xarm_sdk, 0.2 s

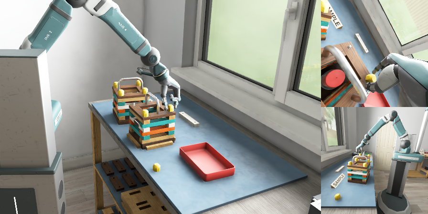R 221 -533 179, -23 -3 -97, 56 -82 -11, 19, tips 15 23 125, 15 71 126, 7 43 74. Base. Camera -1079 -396 714, 92 -7 -38, -6 -100 3
arm.set_servo_cartesian([221.1, -532.7, 178.8, -173.7, 11.7, 35.4])
arm.set_gripper_position(170)
arm.move_thumb(15.4, 22.8, 125.0)
arm.move_index(15.2, 70.6, 125.7)
arm.move_middle(6.7, 43.4, 74.1)
base.move(0.0, 0.0, 0.0)

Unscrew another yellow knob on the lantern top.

arm.set_servo_cartesian([219.2, -533.2, 178.7, -173.7, -2.7, 10.1])
arm.set_gripper_position(148)
arm.move_thumb(15.4, 26.6, 125.0)
arm.move_index(15.2, 67.0, 125.6)
arm.move_middle(6.7, 43.4, 74.2)
base.move(0.1, 0.0, 0.0)
